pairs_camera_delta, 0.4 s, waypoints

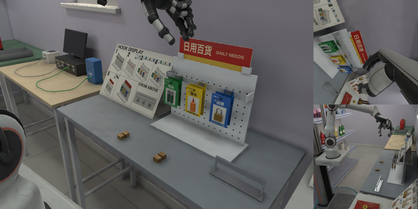R 66 -206 724, 49 87 -2, 67 -37 64, 60, tips 21 26 176, 34 107 178, 9 107 178, -14 57 93, -30 56 84. Base. Camera 542, 1 -90 -43

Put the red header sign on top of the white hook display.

done
